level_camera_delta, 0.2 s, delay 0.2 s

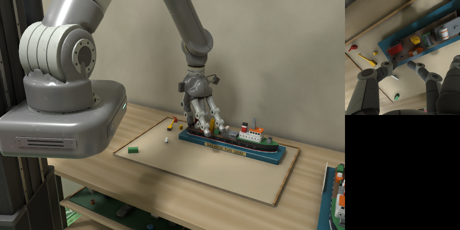R 82 485 1104, 0 100 1, 50 1 -86, 24, tips 0 -25 175, 30 125 157, 0 23 178, -30 125 157. Base. Camera 567, 0 39 92, 100 -1 0

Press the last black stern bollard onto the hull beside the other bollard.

R500510499499500499502t500498501i500500501m500500500r500500500 B500500500
